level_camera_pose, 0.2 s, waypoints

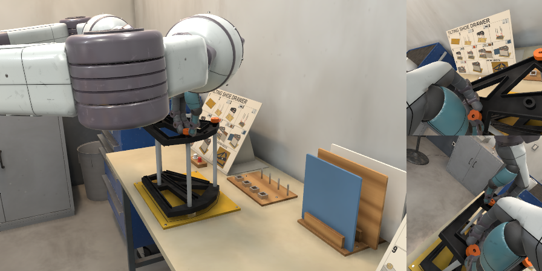R -44 270 940, 0 100 0, -62 0 78, 15, tips 22 41 153, 34 77 154, 8 75 154. L -153 269 1089, 0 100 0, -35 0 -94, 15, tips 22 -41 152, 33 -76 154, 9 -77 154. Base. Camera 547, 0 30 96, 100 1 0
R489567485500600500438500578015t500500500i500500500m500500500 L462567522500600500465500406015t500500500i500500500m500500500 B500500500

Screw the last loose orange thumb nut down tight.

R489567485500600500451500587000t501516495i499492498m500491496 L462567522500600500451500413000t502479493i499509497m499513495
